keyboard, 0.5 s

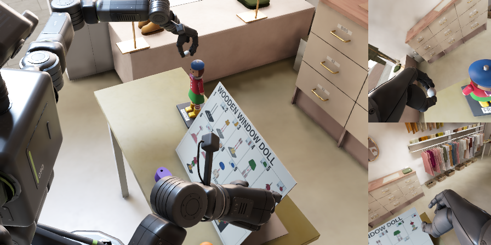R 154 606 433, 30 65 70, 92 0 -39, 24, tips 15 20 124, 15 74 125, 6 43 74, -10 40 66, -21 39 60. L 20 775 1182, 0 100 0, -83 0 -55, 19, tips 15 -28 124, 24 -62 126, 6 -62 125, -10 -42 57, -22 -42 51. Base. Camera 982, 1 70 72, 100 -1 0

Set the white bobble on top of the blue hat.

L> d23 r71 s80 e1 x15
